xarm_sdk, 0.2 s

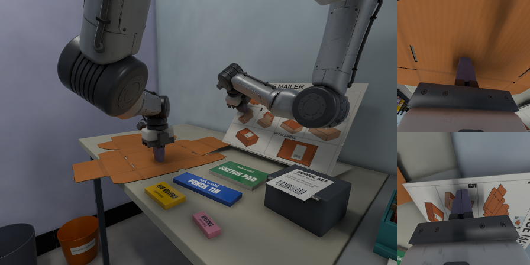R 406 -356 161, 12 -67 -73, -7 -74 67, 0. L 483 11 15, 1 -3 -100, -12 -99 2, 0. Base. Camera -85 368 260, 70 -67 -23, -69 -72 1
right.set_servo_cartesian([405.8, -355.8, 160.7, 137.6, -7.7, 1.4])
right.set_gripper_position(0)
left.set_servo_cartesian([482.9, 11.5, 15.4, 178.6, -1.0, -6.8])
left.set_gripper_position(0)
base.move(0.0, 0.0, 0.0)

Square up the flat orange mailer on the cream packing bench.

right.set_servo_cartesian([401.1, -359.6, 155.3, 137.4, -7.5, 1.5])
right.set_gripper_position(45)
left.set_servo_cartesian([475.6, 30.2, -1.6, 180.1, -1.0, -7.1])
left.set_gripper_position(45)
